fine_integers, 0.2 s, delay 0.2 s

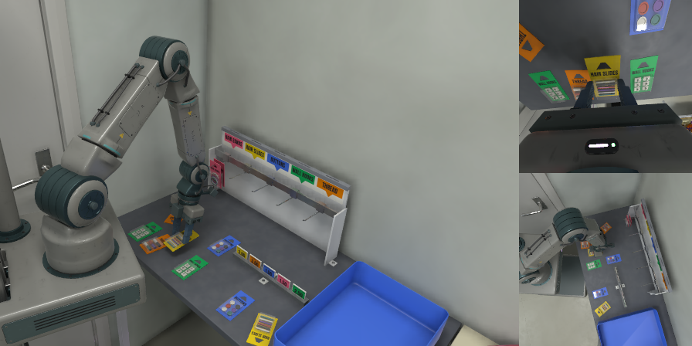R 362 162 57, -21 -4 -98, 24 -97 -1, 44. Base. Camera -15 -847 906, 47 73 -50, 86 -50 8
36250,16236,5650,30857,3793,-3429,4355,0,0,0

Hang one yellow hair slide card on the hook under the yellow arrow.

43054,21108,8610,31257,4304,6171,4198,-12,0,3
